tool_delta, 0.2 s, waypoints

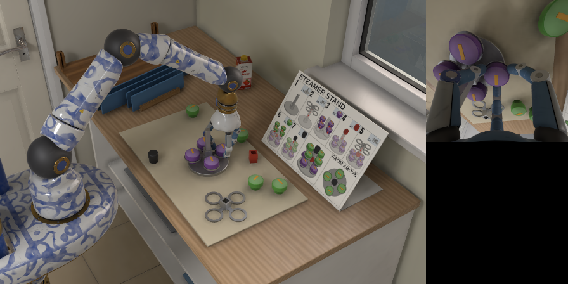R 28 1132 1369, -7 100 -2, 96 6 -29, 42, tips 0 -30 146, 25 14 146, -25 14 146. Camera 1192, 0 63 78, 100 0 0

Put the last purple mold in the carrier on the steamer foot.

R500500492502500500508t500496500i504502500m498501500
